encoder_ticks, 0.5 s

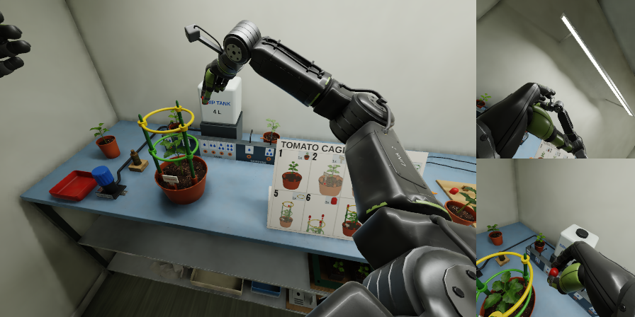R joints 95 46 -70 82 66 -72 63, 648 -242 1183, 22 35 -91, 93 -35 9, 15, tips 14 32 125, 18 63 127, 3 61 127, -10 40 66, -22 39 60. L joints 53 17 1 116 92 -66 66, 401 75 1380, -33 -94 7, -90 29 -34, 96, tips 15 12 123, 21 -106 124, 4 -106 125, -13 -107 122, -28 -104 102. Torso joints 443. Base. Head -30 40. Camera 98 -43 1422, 66 -38 -64, -50 -87 0
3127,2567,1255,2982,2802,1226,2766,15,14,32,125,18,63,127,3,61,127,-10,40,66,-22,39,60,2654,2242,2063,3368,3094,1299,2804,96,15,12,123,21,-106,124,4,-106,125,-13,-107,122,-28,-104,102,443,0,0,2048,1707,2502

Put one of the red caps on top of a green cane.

3144,2487,1273,2861,2855,1242,2641,0,14,34,125,19,62,126,3,60,127,-10,40,66,-21,39,59,2654,2242,2063,3367,3095,1298,2804,96,15,12,123,21,-106,124,4,-106,125,-13,-107,122,-28,-104,102,443,0,0,2048,1707,2502
